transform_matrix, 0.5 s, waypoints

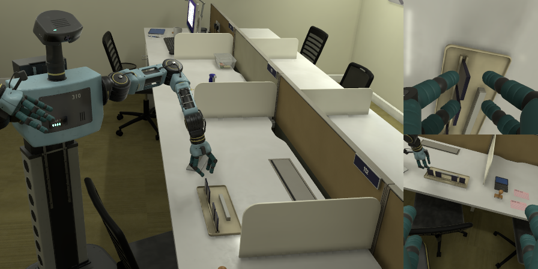R 402 -182 1258, 36 74 -57, 93 -33 16, 112, tips 19 -66 131, 19 66 131, -19 66 131, -19 -66 131. L 372 464 852, 20 14 -97, 28 94 20, 24, tips 19 20 131, 19 -20 131, -19 -20 131, -19 20 131. Base. Camera 1592 -606 1790, -69 59 -43, 64 77 4
right matrix: 0.066 0.930 0.362 0.402 0.590 -0.329 0.737 -0.182 0.805 0.165 -0.570 1.258; gripper: 0.112; thumb: 0.019 -0.066 0.131; index: 0.019 0.066 0.131; middle: -0.019 0.066 0.131; ring: -0.019 -0.066 0.131
left matrix: -0.940 0.277 0.198 0.372 0.307 0.941 0.144 0.464 -0.147 0.196 -0.969 0.852; gripper: 0.024; thumb: 0.019 0.020 0.131; index: 0.019 -0.020 0.131; middle: -0.019 -0.020 0.131; ring: -0.019 0.020 0.131
base: 0.000 0.000 0.000

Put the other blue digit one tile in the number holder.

right matrix: 0.065 0.930 0.362 0.401 0.589 -0.328 0.738 -0.182 0.805 0.165 -0.569 1.258
left matrix: -0.850 0.495 0.183 0.387 0.519 0.845 0.129 0.452 -0.091 0.205 -0.975 0.849; thumb: 0.019 0.021 0.130; ring: -0.019 0.021 0.131
